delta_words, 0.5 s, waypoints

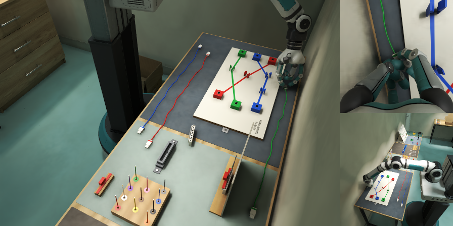R 508 768 897, -3 93 -38, 0 38 93, 22, tips 0 28 99, 17 -6 147, 6 -13 116, -5 -14 115, -17 -5 146. Base. Camera 1582, -1 73 68, 100 1 0

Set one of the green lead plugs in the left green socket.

R right 4 down 16 tipaway 0 open 5t500500502i500500500m484499485r516498482l500500500 B500500500
